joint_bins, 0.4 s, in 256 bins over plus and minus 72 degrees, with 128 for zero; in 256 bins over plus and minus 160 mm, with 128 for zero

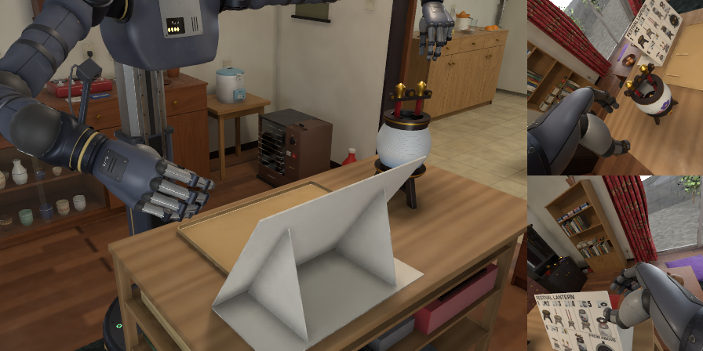R joints 37 52 -21 66 -71 52 -171, 654 -381 326, 18 86 -48, 98 -20 1, 34, tips 15 23 125, 21 71 125, 4 71 125, -12 72 122, -28 74 109. L joints 87 76 -78 67 115 -75 -54, 534 532 384, 0 0 -100, -74 67 0, 60, tips 15 -9 125, 24 -84 126, 6 -84 125, -9 -40 65, -21 -39 60. Torso joints 833. Base. Camera 1157 -757 618, -64 65 -41, 71 70 1

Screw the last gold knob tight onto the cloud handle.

128 128 128 128 128 128 128 91 128 128 128 128 128 128 128 128 128 128 128 128 128 128 128 128 130 128 127 128 129 128 159 128 128 128 128 128 128 128 128 128 128 128 128 128 128 128 129 128 128 128
